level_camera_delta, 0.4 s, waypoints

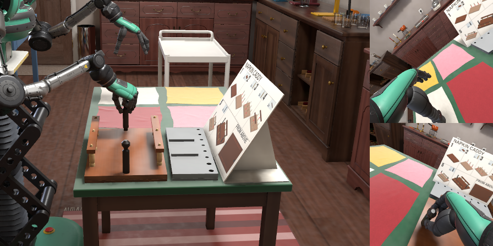R -183 549 1612, -3 96 28, 99 0 11, 8, tips 16 30 124, 16 59 125, 7 45 63, -10 43 56, -22 42 51. L -199 414 1935, 0 100 0, -99 0 -12, 96, tips 15 12 123, 21 -106 124, 4 -106 125, -13 -107 122, -28 -104 102. Base. Camera 1406, 1 34 94, 100 -3 0

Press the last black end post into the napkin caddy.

R500506500500500500492t500512497i501489496m500500500r500500500l500500500 L500500500 B500500500
